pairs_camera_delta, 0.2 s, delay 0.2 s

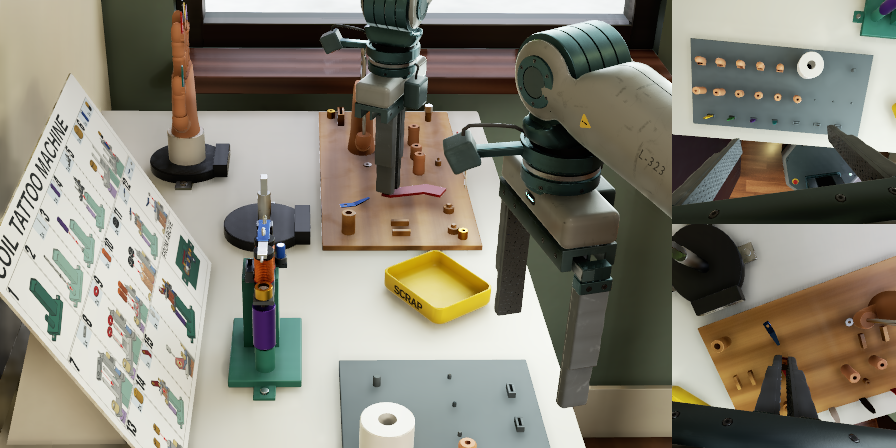R 72 -59 1542, -1 86 50, 44 -45 78, 8. L 180 106 993, -1 86 50, -26 -49 83, 128. Base. Camera 767, 1 -86 -50

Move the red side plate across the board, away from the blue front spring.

R: position x=+1 y=+3 z=+2 rotation rx=+0.1 ry=-0.3 rz=+0.1 grip=-3 | L: position x=+0 y=+0 z=+0 rotation rx=+0.1 ry=+0.0 rz=+0.0 | base forward=+0 left=+0 turn_left=+0.0
